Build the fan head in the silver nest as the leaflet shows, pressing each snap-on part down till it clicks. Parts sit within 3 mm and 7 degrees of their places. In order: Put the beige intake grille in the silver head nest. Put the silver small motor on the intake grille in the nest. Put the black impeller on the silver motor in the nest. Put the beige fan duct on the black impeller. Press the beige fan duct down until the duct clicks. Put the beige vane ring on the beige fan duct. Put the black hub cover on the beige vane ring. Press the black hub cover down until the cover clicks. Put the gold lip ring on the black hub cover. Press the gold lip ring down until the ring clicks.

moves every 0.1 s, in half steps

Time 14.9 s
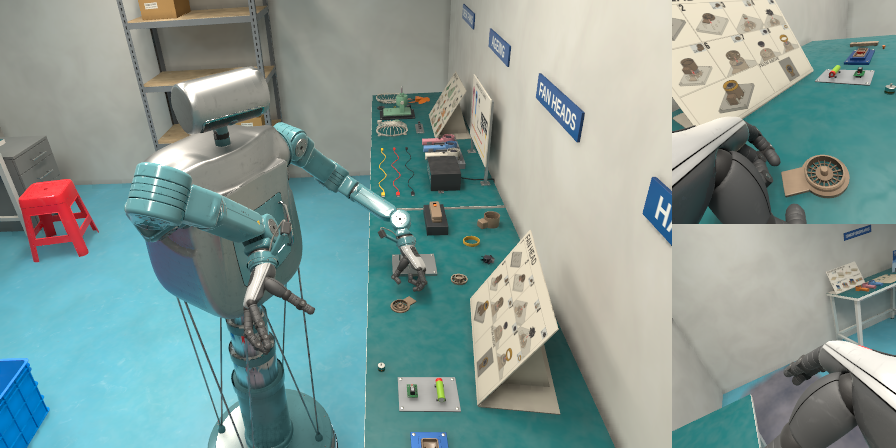C530 R461663442565555447434507425096t515488623i521606624m504606625e415592446 L534754583465586462426499568031t516485607i516422608m506456574e480682653

L476514447501494498500
L475516453
L479518460500496500500
L487518472
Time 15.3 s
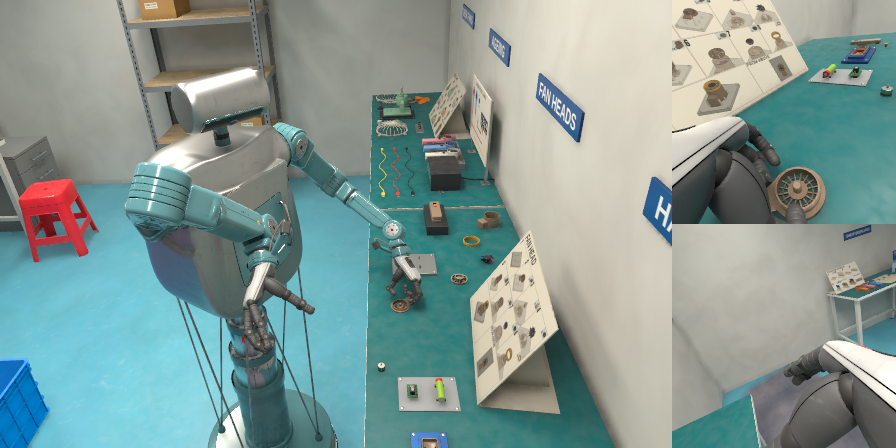C530 R462663442565555447434507425096t515488623i521606624m504606625e415592446 L529757573466586461424499565031t516485607i516422608m506456574e479686650

L490518482
L495518491
L494516495
L496510498
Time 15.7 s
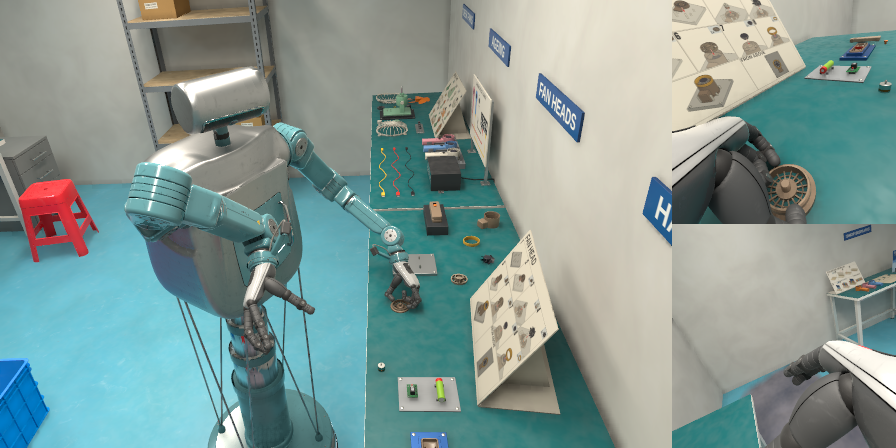C530 R462663442565555447434507425096t515488623i521606624m504606625e415592446 L528760571466586461424500565031t516485607i516422608m506456574e478688648

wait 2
Lt500498499i500503500
Lt500496499i500505500
Lt500496499
Lt500499500i500501500
Lt500496499i500504498m500500498
Lt500495499i501505498m500500497
Lt500493498i501507498m500500497
Lm500500497
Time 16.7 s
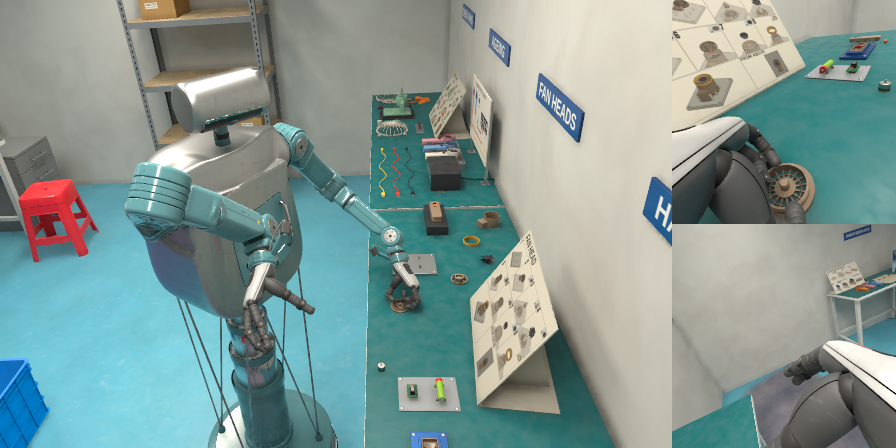C530 R462663442565555447434507425096t515488623i521606624m504606625e415592446 L528761571466586461424499565028t516482607i516423608m506456571e478688648

Lt500493498i501508498m500500497
Lt500492498i501509497m500500497
hold
L500498500m500500497
L500488500
L500472500m500500497
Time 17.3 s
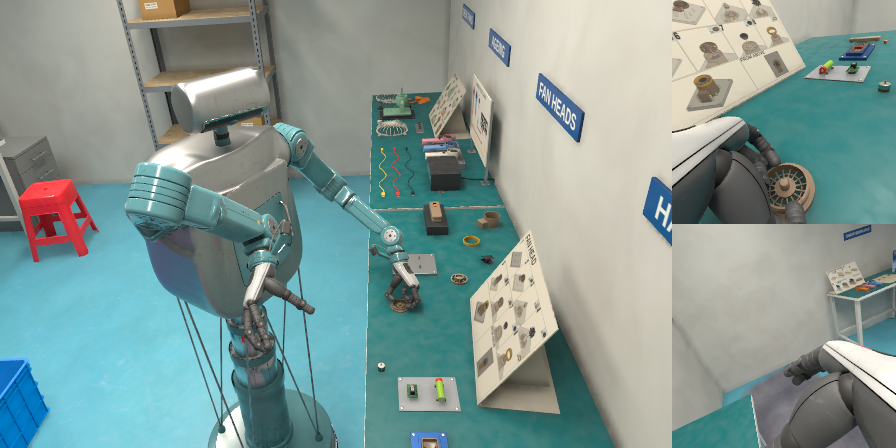C530 R462663442565555447434507425096t515488623i521606624m504606625e415592446 L528760571466586461424499565028t516482607i516423608m506456567e478688648

L498452504500496500500
L494434508500492500500m500500497
L487416518500482500500
L480400524500474500500
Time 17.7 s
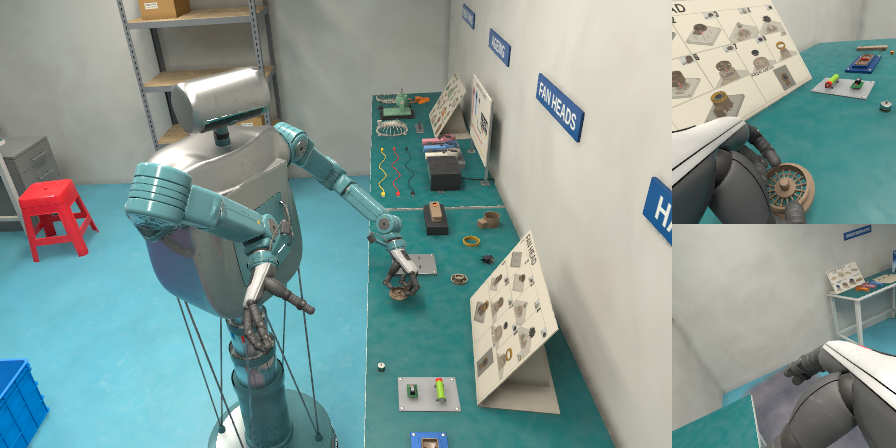C530 R462663442565555447434507425096t515488623i521606624m504606625e415592446 L527749572468586460421500562028t516482607i516423608m506456564e477679657

L475394526500470500500m500499499
L476394529499470502500
L492402536499468502500e431482530
L515416544500464500500e434496518
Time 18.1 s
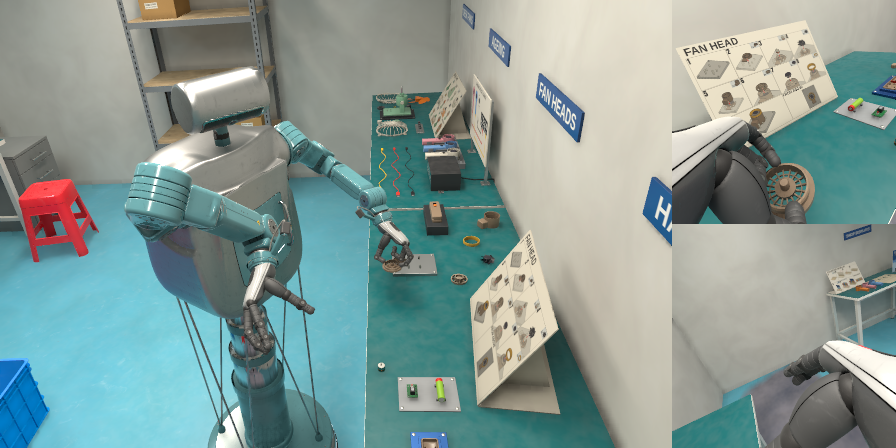C530 R461663442565554447434507425096t515488623i521606624m504606625e416592446 L523724579479586453409499541028t516482607i516423608m506455562e466671667

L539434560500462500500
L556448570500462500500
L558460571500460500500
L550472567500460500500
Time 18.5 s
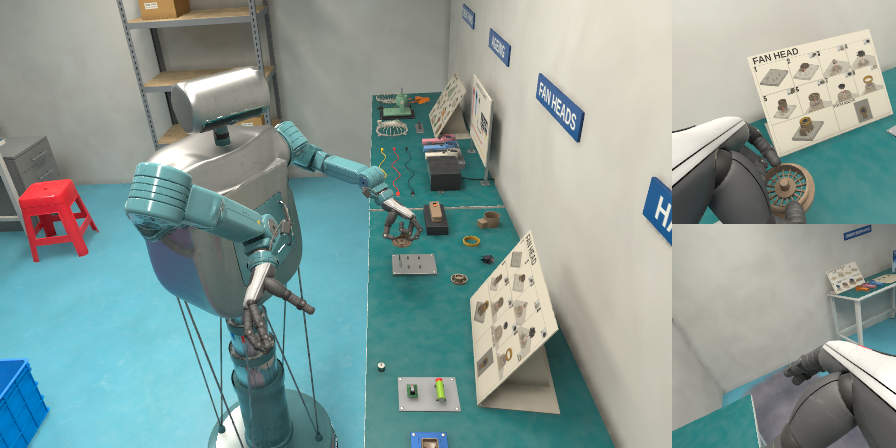C530 R462663442565555447434507425096t515488623i521606624m504606625e416592446 L533712592493586449401500514028t516482607i516423608m506455562e458671669

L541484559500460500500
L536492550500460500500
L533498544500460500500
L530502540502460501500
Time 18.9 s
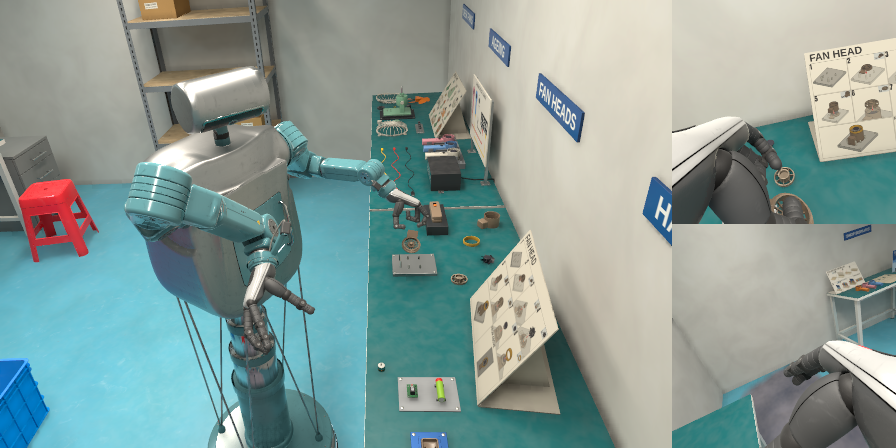C530 R462663442565555447434507425096t515488623i521606624m504606625e416592446 L542710603507586449401499485019t516477606i517430605m506455562e454676666

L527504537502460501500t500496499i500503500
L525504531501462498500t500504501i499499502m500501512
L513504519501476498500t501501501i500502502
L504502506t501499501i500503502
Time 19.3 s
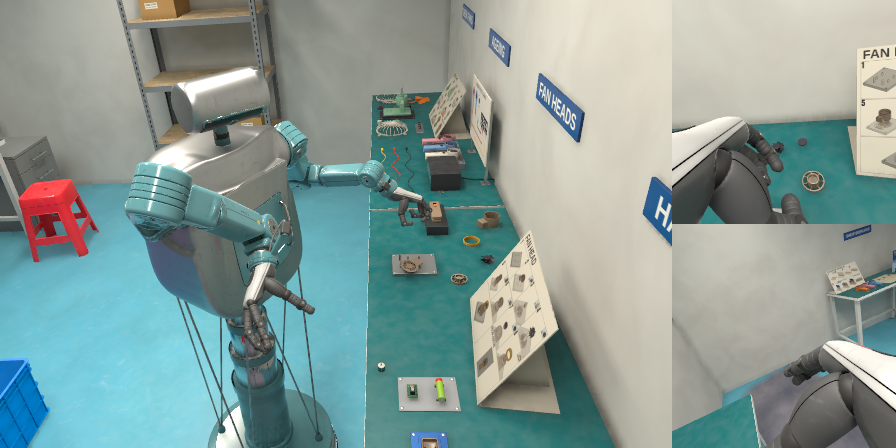C530 R462663442565555447434507425096t515488623i521606624m504606625e416592446 L547711610520586452408500461017t517476606i517432607m506457571e452683660

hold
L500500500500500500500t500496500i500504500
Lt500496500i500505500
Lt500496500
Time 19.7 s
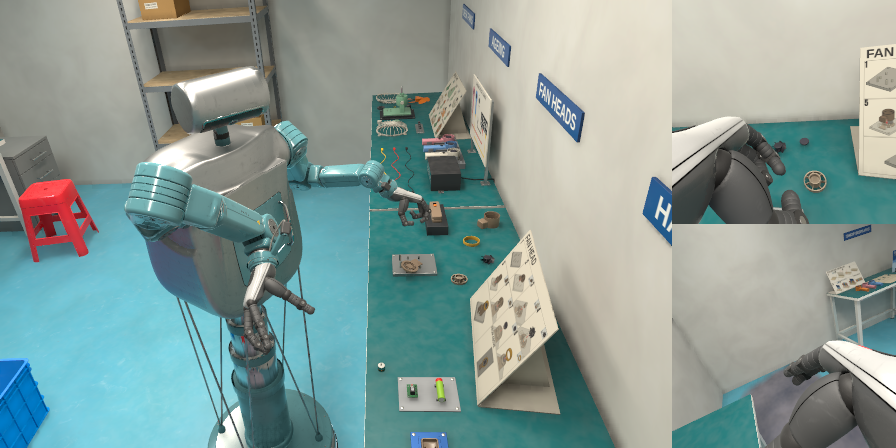C530 R462663442565555447434507425096t515488623i521606624m504606625e416592446 L547711610520586452408500460010t517472606i518437608m506456574e452683660

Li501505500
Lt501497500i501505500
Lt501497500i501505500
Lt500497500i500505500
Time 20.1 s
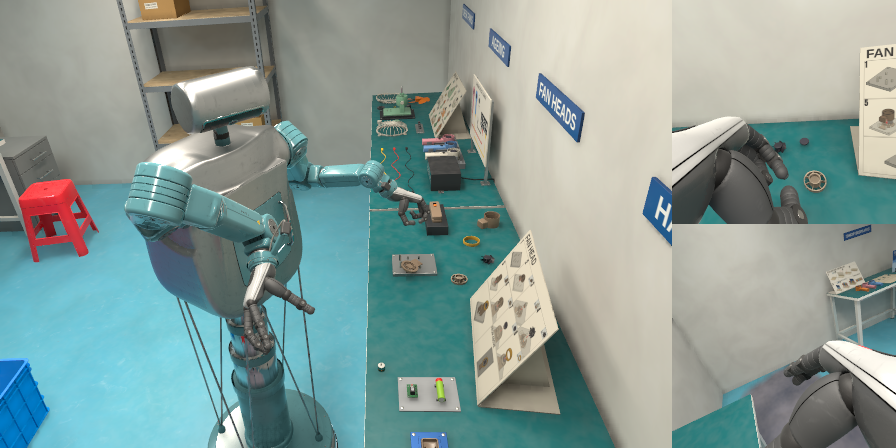C530 R462663442565555447434507425096t515488623i521606624m504606625e416592446 L547711610520586453408500461004t518468606i519442608m506456574e452683660

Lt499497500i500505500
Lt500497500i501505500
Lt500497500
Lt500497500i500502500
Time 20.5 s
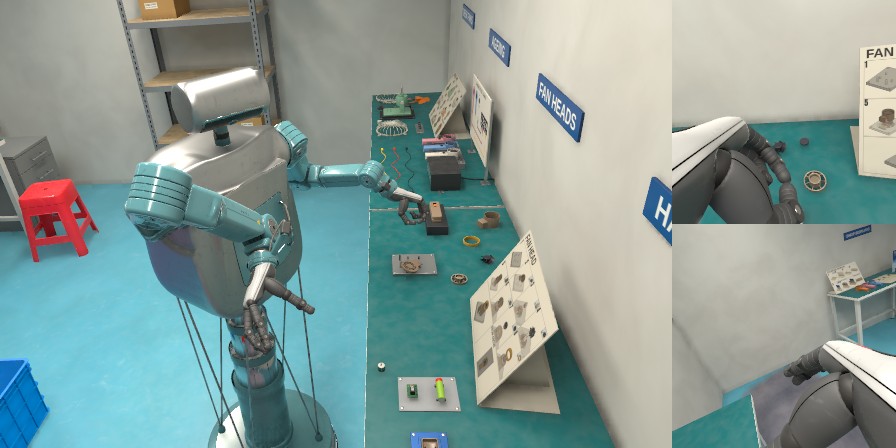C530 R462663442565555447434507425096t515488623i521606624m504606625e416592446 L547711610520586453408500461000t518465606i519448608m506456574e452683660

Lt500501504i499496505m500500503
Lt500513513i498480515m499499517
Lt500531518i500463518m498480540
Lt499542513i502458511m497448546
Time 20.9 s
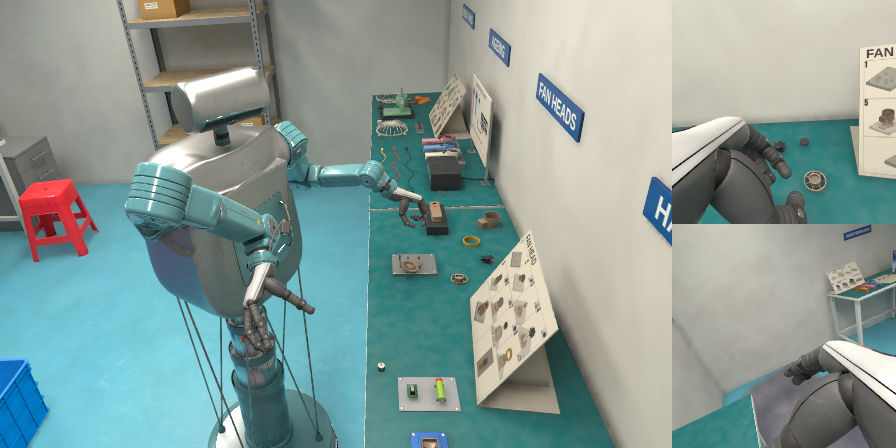C530 R462663442565555447434507425096t515488623i521606624m504606625e416592446 L547711610520586453408500461020t518477620i518428624m505455594e452683660

Lt499531505i505467501m499447531
Lt498518499i505483497m502463510
Lt498509498i504493498m503482500
Lm502489500
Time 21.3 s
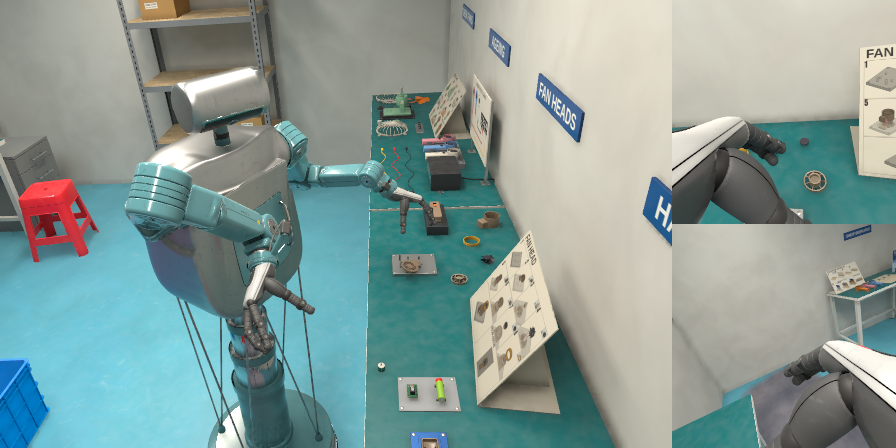C530 R462663442565555447434507425096t515488623i521606624m504606625e416592446 L547711610520586453408500461096t516509624i523396625m506401625e452683660

hold
R500502500 L500502500
R500510500e501510498 L500510500e495522487
R500524500e503526495 L500524500e492546474
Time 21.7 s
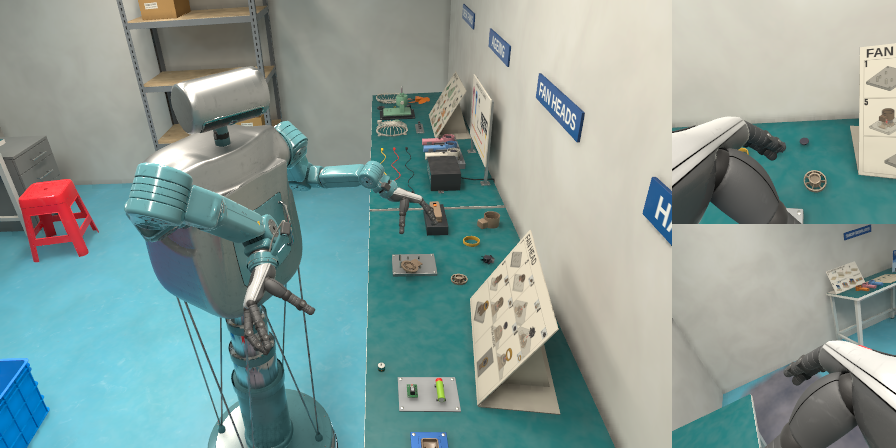C530 R462664442565554447434507425096t515488623i521606624m504606625e416593446 L547712610520586453408500461096t515512623i524395624m506394626e452685659

R501538498e505540494 L500538500e492562470
R503550499e510550492 L501550498e492566470
R503556499e515554491 L501556498e492566470
R502554501e513552491 L500552500e494560475
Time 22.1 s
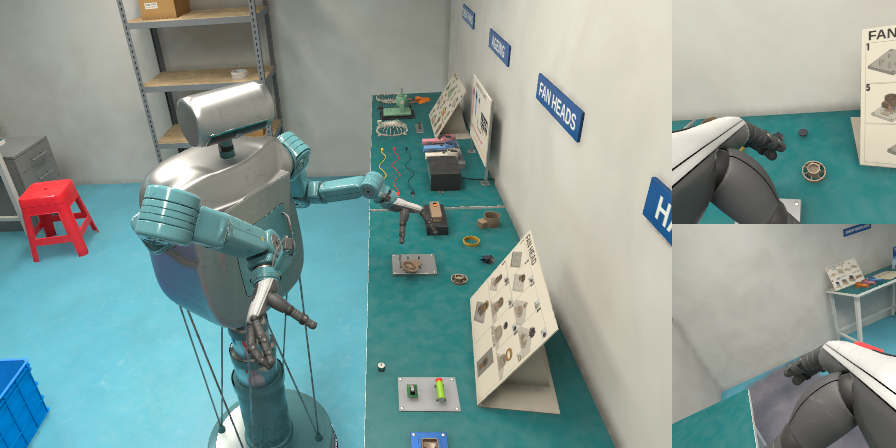C530 R462674442565555447434507425096t515488623i521606624m504606625e418603444 L547722610520586453408500461096t515512623i524395624m506394626e450698653

R500546500e509550491 L500544500e497554483
R503546497501500503500e507550490 L500544500e499552484
R506552496e511552490 L500546500e497552483
R508556497503500503500e513552491 L500544500e497552483
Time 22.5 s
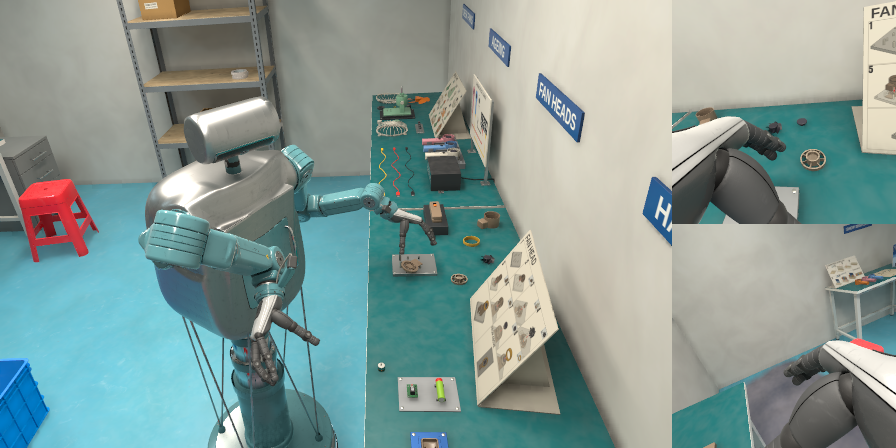C530 R462685442564556447434506425096t515488623i521606624m504606625e420614442 L547731610520586453408500461096t515512623i524395624m506394626e449710649

R508558497503500503500e515554491 L500542500e498552481
R507556494503500503500e513552491 L500542500e498552481
R504548495e509546491 L500534500e499550484
R503530497e503532493 L500520500e502540486
